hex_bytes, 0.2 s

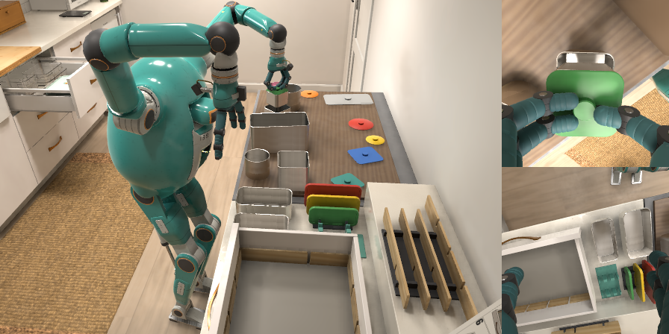R -65 492 877, 0 100 0, 28 0 96, 126, tips 0 -75 146, 12 74 147, -12 74 147. L 93 700 1648, 0 100 0, -78 0 -62, 13, tips 0 16 129, 12 -14 131, -12 -14 131. Base. Camera 1731, -1 55 83, 100 3 0

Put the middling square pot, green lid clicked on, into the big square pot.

80080080080080080000080080080080080080080080080080B7FA80A7F880C801FFF800800800800800800800800800800800800
